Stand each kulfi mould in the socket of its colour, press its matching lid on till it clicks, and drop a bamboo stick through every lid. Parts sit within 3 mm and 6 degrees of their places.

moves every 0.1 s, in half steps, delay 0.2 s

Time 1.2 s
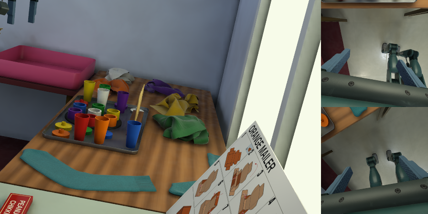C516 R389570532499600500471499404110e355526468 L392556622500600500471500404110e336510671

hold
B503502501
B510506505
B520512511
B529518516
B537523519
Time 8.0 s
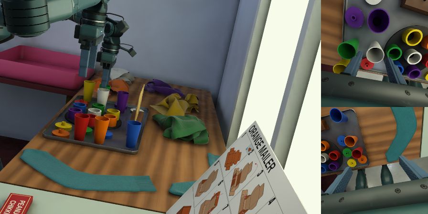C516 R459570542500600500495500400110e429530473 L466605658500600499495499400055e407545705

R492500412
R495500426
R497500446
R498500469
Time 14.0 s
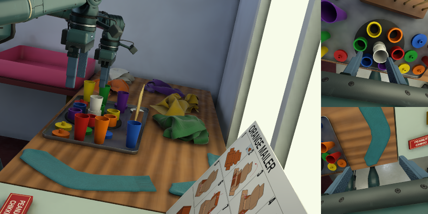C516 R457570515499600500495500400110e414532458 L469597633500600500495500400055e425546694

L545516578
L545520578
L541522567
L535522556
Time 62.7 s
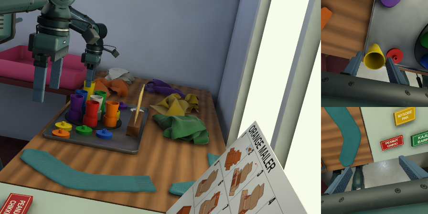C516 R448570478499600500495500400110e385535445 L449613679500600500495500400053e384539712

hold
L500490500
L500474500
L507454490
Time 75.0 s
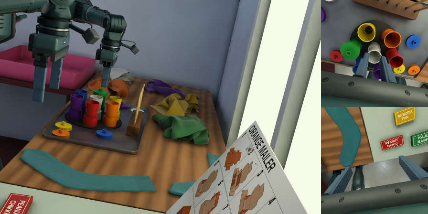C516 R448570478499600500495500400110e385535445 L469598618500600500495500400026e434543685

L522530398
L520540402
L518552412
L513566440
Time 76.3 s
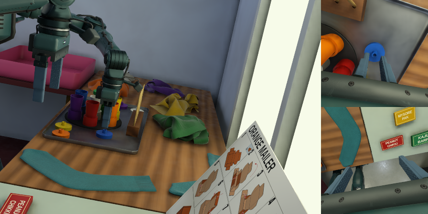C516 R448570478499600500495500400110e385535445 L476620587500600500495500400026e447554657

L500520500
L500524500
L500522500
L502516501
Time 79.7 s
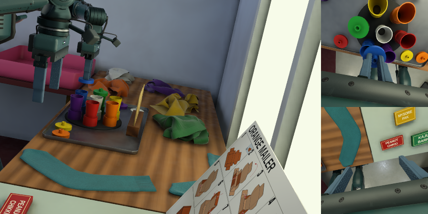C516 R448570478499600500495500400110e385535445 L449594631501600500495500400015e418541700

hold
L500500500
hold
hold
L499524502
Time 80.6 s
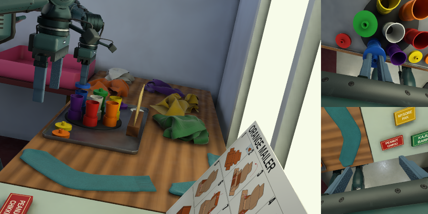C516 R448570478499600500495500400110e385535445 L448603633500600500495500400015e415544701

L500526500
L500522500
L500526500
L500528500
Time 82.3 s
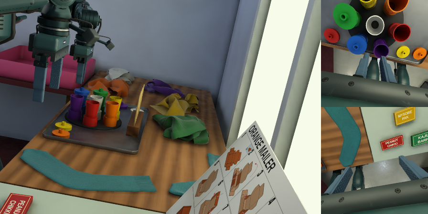C516 R448570478499600500495500400110e384534445 L446598616500600500495500400026e430543690

L490542415
L489546419
L491550424
L492556447500500500500
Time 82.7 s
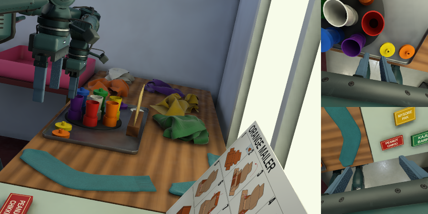C516 R448570478499600500495500400110e384535445 L443607597500600500495500400026e441551673

L497558472
L498546488e501518487
L499528497
L500512500
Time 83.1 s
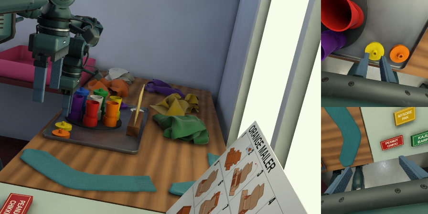C516 R448570478499600500495500400110e384535445 L442619589500600500495500400026e444557664

hold
hold
L499508502
L497516501
L497520501
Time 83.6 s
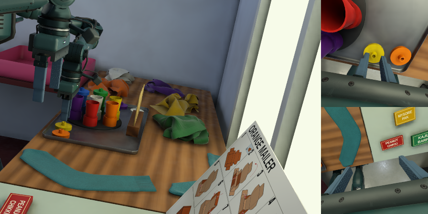C516 R448570478499600500495500400110e384535445 L442621589500600500495500400026e444558664

L500522500
L500518500
L500510500
hold
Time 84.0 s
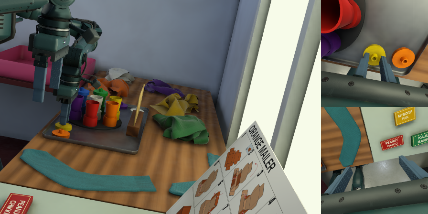C516 R448570478499600500495500400110e384535445 L442625589500600500495500400026e443560664

hold
hold
L500500500500500500474
hold
hold
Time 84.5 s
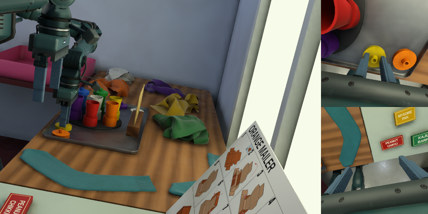C516 R448570478499600500495500400110e384535445 L442626589500600500495500400026e443561664

hold
hold
hold
L500492500
L500476500
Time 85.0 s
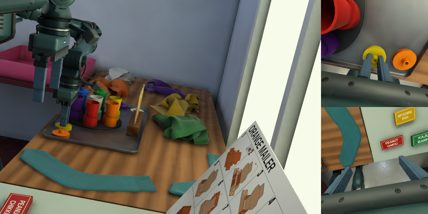C516 R448570478499600500495500400110e384535445 L442626589500600500495500400015e443561664

L500452500
L500428500
L506416507
L514418517e503452519
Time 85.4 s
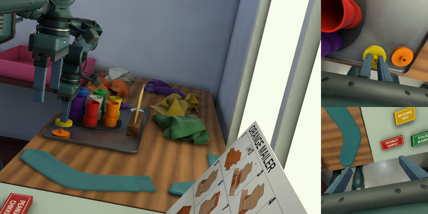C516 R448570478499600500495500400110e384535445 L442618589500600500495500400015e444556665

L531434535e493454536
L549454554
L559468565
L562476570
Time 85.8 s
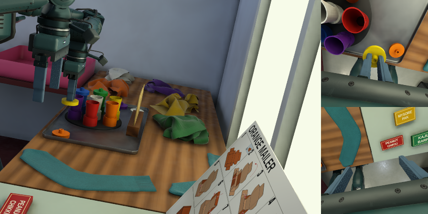C516 R448570478499600500495500400110e384535445 L445603593500600500495500400015e444548669

L563480571
L562484570
L563486571
L563488571498500499500
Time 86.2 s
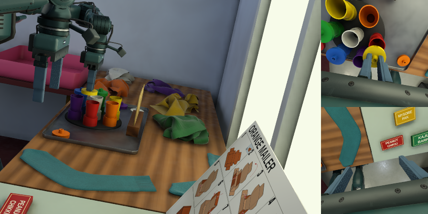C516 R448570478499600500495500400110e384535445 L461597610500600500495500400015e436544683

L560490569
L552494561
L541498546e491488511
L527504529e496492505
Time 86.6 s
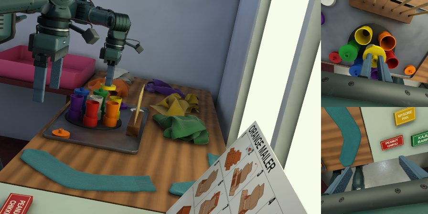C516 R448570478499600500495500400110e384535445 L474595625500600499495499400015e431543688

L513504514
L505504504
hold
hold
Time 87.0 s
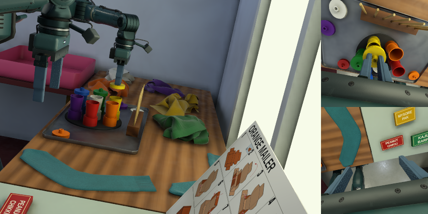C516 R448570478499600500495500400110e384535445 L479595631500600500495500400015e430542689

hold
hold
L500524500
L499548502
L499550502
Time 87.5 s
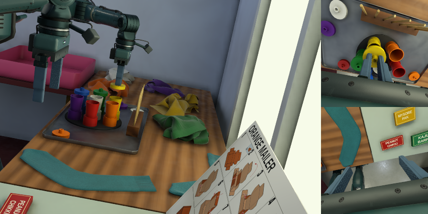C516 R448570478499600500495500400110e384535445 L479596631500600500495500400015e430542689

L500538500
L500534500
L500532500
L500528500
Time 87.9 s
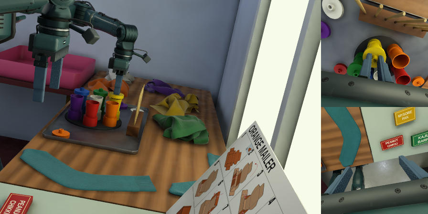C516 R448570478499600500495500400110e384535445 L479606631500600500495500400015e430546689

L499534502
L499536502
L497536503501500503500
hold
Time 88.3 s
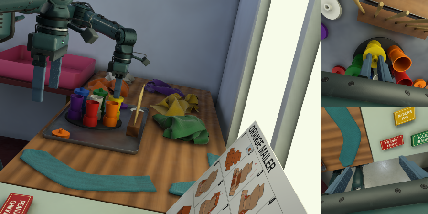C516 R447570478499600500495500400110e384534445 L480607631501600500495500400015e430547689

hold
L497518503501500503511
L497498503
L499482502499500502500
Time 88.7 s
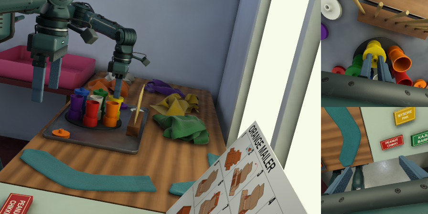C516 R447570478499600500495500400110e384535445 L479607631501600500495500400015e430547689

L497464503
L484450513
L469452528e471472531
L450474546
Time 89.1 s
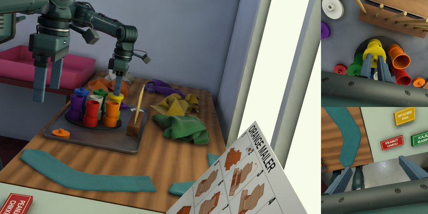C516 R447570478499600500495500400110e384535445 L478602632500600500495500400022e429545690

L436498558
L430514562
L431520564
L432528562
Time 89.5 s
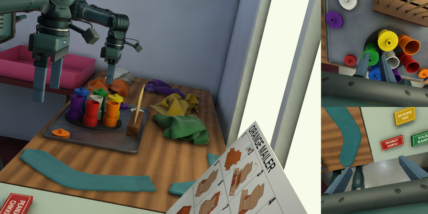C516 R448570478499600500495500400110e384535445 L467598642500600500495500400026e415542701

L435534559
L439546557
L448556550
L467566532
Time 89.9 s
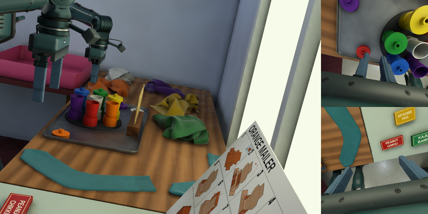C516 R448570478499600500495500400110e384535445 L452604656500600500495500400026e396541710

L486566513
L496550505
L499530502
L500514500
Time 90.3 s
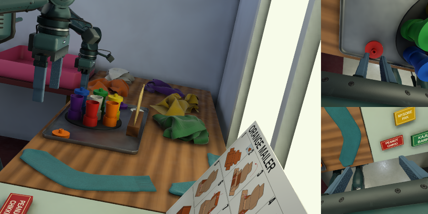C516 R448570478499600500495500400110e384535445 L446618661500600499495499400026e392542711

hold
hold
hold
L500508500
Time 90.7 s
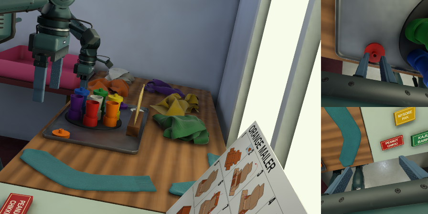C516 R448570478499600500495500400110e384535445 L446621661500600499495499400026e393543711

L501516498
L501522498503500499500
L500522500
L499516502
L499510502
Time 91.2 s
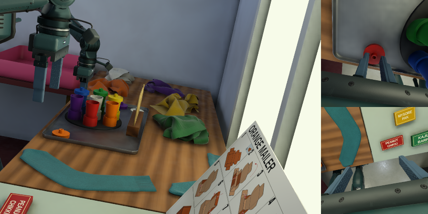C516 R448570478499600500495500400110e384535445 L446624661500600500495500400026e394544710

hold
hold
hold
L501500498500500500475
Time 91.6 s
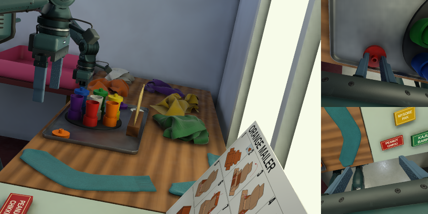C516 R448570478499600500495500400110e384535445 L445626661500600500495500400026e394544710

hold
hold
hold
hold
hold
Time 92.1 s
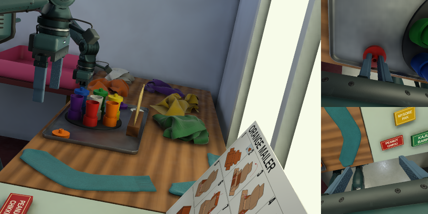C516 R448570478499600500495500400110e384535445 L446626661500600500495500400014e395544710

L500490500
L500474500
L500450500
L500426500
L501412492497500501500
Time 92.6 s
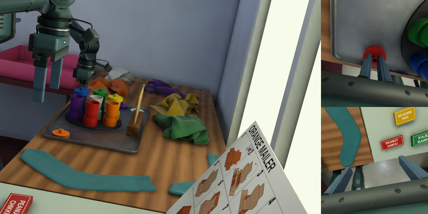C516 R448570478499600500495500400110e384535445 L446622661500600500495500400014e393543710

L506410476
L513424455
L520446428e569500482
L527466411
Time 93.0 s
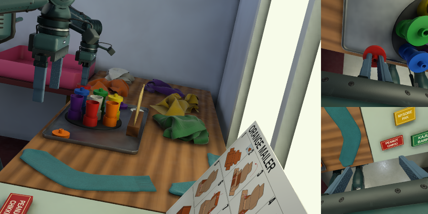C516 R447570478499600500495500400110e384535445 L447603658500600500495500400014e394540710

L527474405
L526482404
L528488403
L529490401
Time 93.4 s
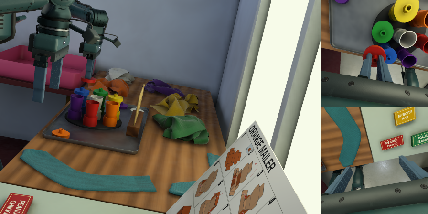C516 R448570478499600500495500400110e385535445 L452596639500600500495500400014e415542702

L529494401e581502428
L525498411e570496428
L521502420
L518504438
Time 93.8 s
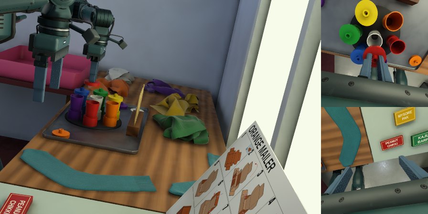C516 R448570478499600500495500400110e384534445 L458594617500600500495500400014e433542686

L512504462
L506508481
hold
hold
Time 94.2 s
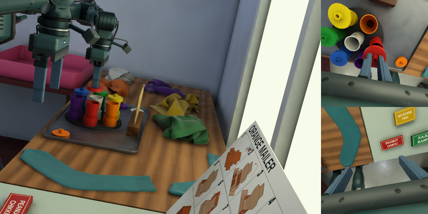C516 R448570478499600500495500400110e385535445 L461595606500600500495500400014e440543678

hold
hold
L497524501
L497548501
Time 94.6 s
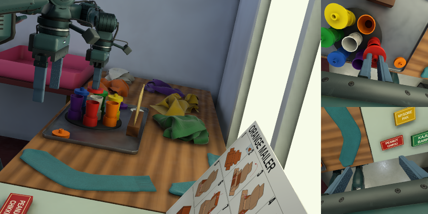C516 R448570478499600500495500400110e385535445 L462595605500600500495500400014e440543678

L499548502
L499540502
L500534500
L500528500
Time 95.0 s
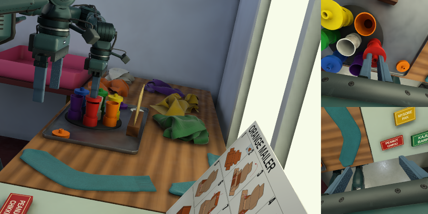C516 R448570478499600500495500400110e385535445 L461604605500600500495500400014e439547678

L500524500
L500528500
L499530502501500503500
hold
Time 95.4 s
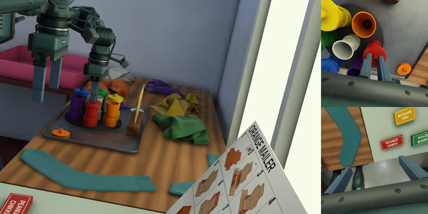C516 R447570478499600500495500400110e385535445 L461607605501600500495500400014e439549678

hold
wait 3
L499526502501500503512
L499514502
L497498501
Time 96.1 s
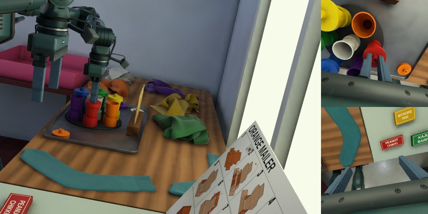C516 R447570478499600500495500400110e385535445 L462607605501600500495500400014e439549677

L499482502
L499464497498500499500
L492448483e508474492
L483448469e517470477
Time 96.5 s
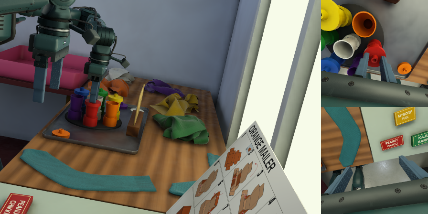C516 R448570478499600500495500400110e385535445 L461604605500600500495500400026e439548678

L473482447
L463522430
L460546426
L461554429
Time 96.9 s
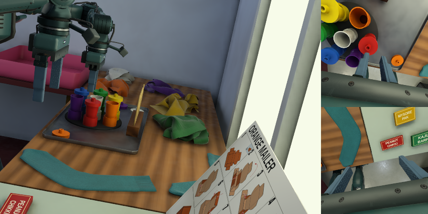C516 R447570478499600500495500400110e384535445 L457598597500600500495500400026e444546669

L463556430
L464558432500500500500
L469556441
L475550452
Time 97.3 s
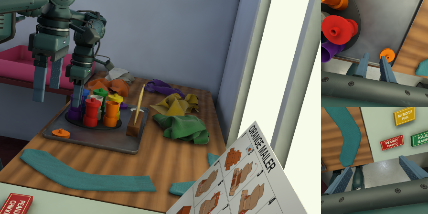C516 R448570478499600500495500400110e384535445 L448609581500600500495500400026e448554655

L483538469500500500500
L489524485
L496512494
Le503494499
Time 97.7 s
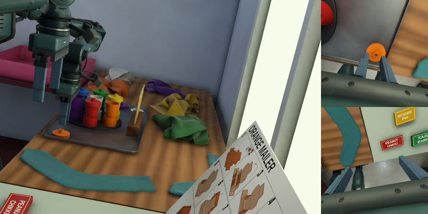C516 R448570478499600500495500400110e384535445 L443619572500600500495500400026e448559647

hold
hold
L499510502
L501520503
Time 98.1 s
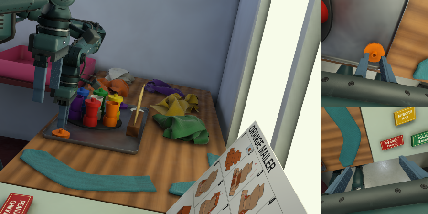C516 R448570478499600500495500400110e384535445 L443620571500600500495500400026e449559646

L501524503
L500522500
L500516500
L500510500
